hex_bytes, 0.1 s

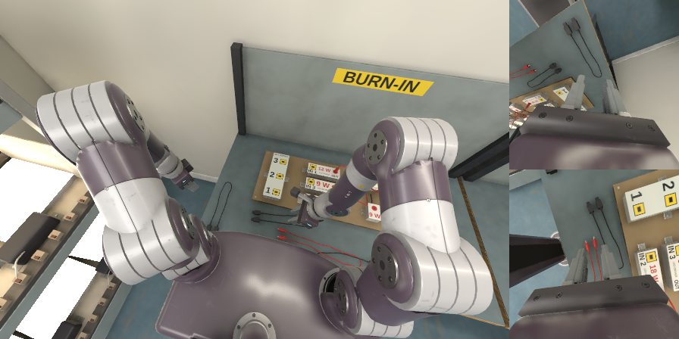R 147 709 249, -37 92 14, 35 0 94, 28. L -227 632 346, 16 98 13, -65 0 76, 36. Base. Camera 896, 0 84 54, 100 0 0

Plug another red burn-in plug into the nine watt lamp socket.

8037FA7FF800800800B3C8067FF7FE8008008009F47F7824800
